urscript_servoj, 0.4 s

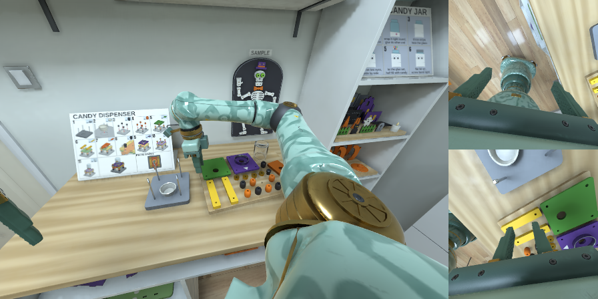R joints 114 73 -96 109 141 -126 51, 435 -399 145, -9 -5 -99, 49 -87 0, 33. L joints 141 15 -100 98 161 -105 111, 412 18 285, 0 0 -100, 0 -100 0, 110. Torso joints 261. Base. Head -60 32. Camera 144 -78 478, 43 -73 -53, -86 -51 0
servoj([1.9890, 1.2771, -1.6699, 1.8967, 2.4621, -2.2012, 0.8830]) # right
rq_move(179) # right
servoj([2.4541, 0.2641, -1.7533, 1.7076, 2.8098, -1.8273, 1.9354]) # left
rq_move(0) # left
set_torso([0.261])
set_base([0.000, 0.000, 0.0000])
set_head([-1.0392, 0.5546])

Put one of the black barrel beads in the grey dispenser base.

servoj([2.0428, 1.4959, -1.7469, 2.0788, 2.6380, -2.5646, 0.8774]) # right
set_base([0.000, 0.000, 0.0004])
